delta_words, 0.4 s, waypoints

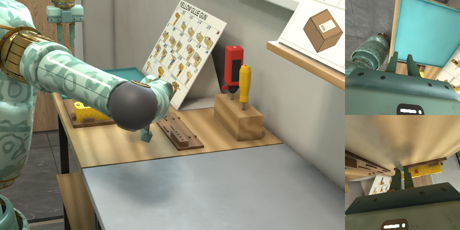R -82 573 1427, -23 63 74, -95 0 -30, 10. L -336 456 1795, 0 100 0, 96 0 29, 25. Base. Camera 616, 1 36 93, 100 -2 0

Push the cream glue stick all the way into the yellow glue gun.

R left 3 away 10 close 10 L right 0 B500500500
